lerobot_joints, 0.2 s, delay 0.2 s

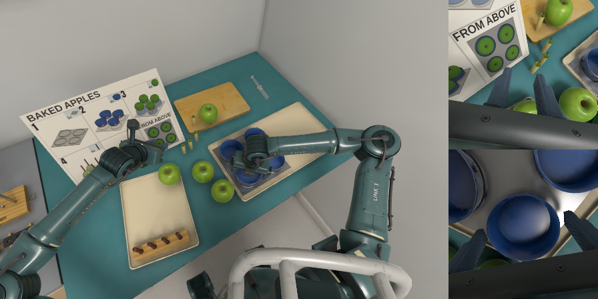R joints 111 42 -111 113 -83 79 105, 429 -171 41, 8 -5 -100, -61 -79 -1, 110. L joints 109 41 -103 96 -88 44 17, 595 94 148, 54 -47 -70, -66 -75 0, 32. Torso joints 248. Base. Camera 161 54 774, 46 -21 -86, -39 -92 2
{"right_j1.pos": 111.0, "right_j2.pos": 42.3, "right_j3.pos": -110.6, "right_j4.pos": 113.1, "right_j5.pos": -83.5, "right_j6.pos": 79.4, "right_j7.pos": 105.3, "right_grip.pos": 100, "left_j1.pos": 108.6, "left_j2.pos": 41.2, "left_j3.pos": -102.9, "left_j4.pos": 95.6, "left_j5.pos": -88.2, "left_j6.pos": 43.8, "left_j7.pos": 16.6, "left_grip.pos": 30, "t1.pos": 248.4, "forward.pos": 0.0, "left.pos": 0.0, "turn_left.pos": 0.0}

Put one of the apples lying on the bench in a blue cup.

{"right_j1.pos": 114.4, "right_j2.pos": 37.1, "right_j3.pos": -105.6, "right_j4.pos": 111.6, "right_j5.pos": -77.6, "right_j6.pos": 83.6, "right_j7.pos": 105.1, "right_grip.pos": 89, "left_j1.pos": 108.5, "left_j2.pos": 41.2, "left_j3.pos": -102.9, "left_j4.pos": 95.6, "left_j5.pos": -88.1, "left_j6.pos": 43.7, "left_j7.pos": 16.5, "left_grip.pos": 30, "t1.pos": 248.4, "forward.pos": 0.1, "left.pos": 0.0, "turn_left.pos": 0.0}
